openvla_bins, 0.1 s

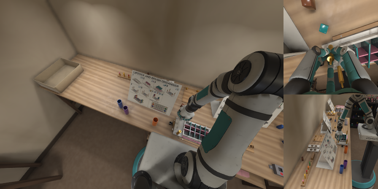R 331 184 840, 0 55 83, -9 83 -55, 15, tips 0 -15 146, 14 -5 146, 9 12 147, -10 12 146, -14 -6 146. Base. Camera 1676, 0 -55 -83

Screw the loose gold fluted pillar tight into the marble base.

128 128 128 128 127 126 0 128 123 130 134 126 131 132 133 131 124 132 131 122 126 131 128 128 128
